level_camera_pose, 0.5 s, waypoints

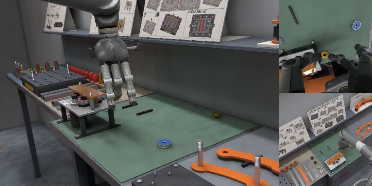R -96 258 923, 1 100 -5, 25 -5 -97, 19, tips 0 -24 159, 30 99 174, 0 18 160, -30 98 175. Base. Camera 388, -2 27 96, 100 9 0
R476565481501600495525495403019t500500500i500500500m500500500r500500500 B500500500

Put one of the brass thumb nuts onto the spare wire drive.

R458556485503600495550494414005t500510495i500496502m500485492r500499501
